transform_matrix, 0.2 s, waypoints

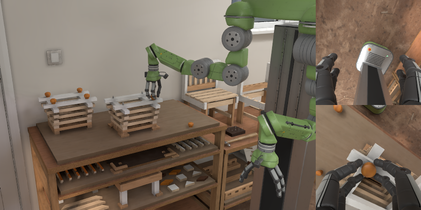R 284 -618 227, 0 0 -100, 83 57 0, 22, tips 19 -19 147, 18 19 147, -18 19 147, -18 -19 147. L 264 190 89, 0 0 -100, 34 -94 0, 126, tips 18 74 147, 18 -74 147, -18 -74 147, -18 74 147. Base. Camera 1137 894 770, -48 -82 -33, -86 50 1
right matrix: -0.565 0.825 -0.002 0.284 0.825 0.565 0.005 -0.618 0.005 0.001 -1.000 0.227; gripper: 0.022; thumb: 0.019 -0.019 0.147; index: 0.018 0.019 0.147; middle: -0.018 0.019 0.147; ring: -0.018 -0.019 0.147
left matrix: 0.939 0.345 0.000 0.264 0.345 -0.939 0.001 0.190 0.000 -0.001 -1.000 0.089; gripper: 0.126; thumb: 0.018 0.074 0.147; index: 0.018 -0.074 0.147; middle: -0.018 -0.074 0.147; ring: -0.018 0.074 0.147
base: 0.000 0.000 0.000

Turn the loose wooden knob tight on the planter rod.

right matrix: -0.881 0.474 -0.004 0.284 0.474 0.881 0.004 -0.618 0.006 0.002 -1.000 0.227; index: 0.018 0.019 0.146; ring: -0.018 -0.020 0.147
left matrix: 0.939 0.345 0.000 0.264 0.345 -0.939 0.000 0.190 0.000 0.000 -1.000 0.089
